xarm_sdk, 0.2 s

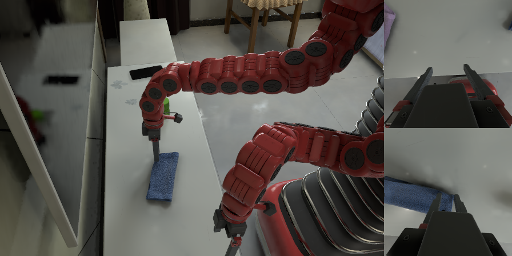R 653 -234 27, 1 7 -100, -11 -99 -7, 32. L 521 188 118, 14 1 -99, 3 -100 0, 80. Camera 677 596 914, -13 -72 -68, -99 17 1
right.set_servo_cartesian([653.3, -233.8, 27.2, -176.0, 0.2, -6.6])
right.set_gripper_position(338)
left.set_servo_cartesian([521.2, 187.8, 118.0, -179.8, -8.0, 1.5])
left.set_gripper_position(850)

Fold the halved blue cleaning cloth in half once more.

right.set_servo_cartesian([650.5, -234.0, 39.4, -175.2, -0.1, -7.4])
right.set_gripper_position(375)
left.set_servo_cartesian([521.3, 187.7, 118.0, -179.8, -8.0, 1.5])
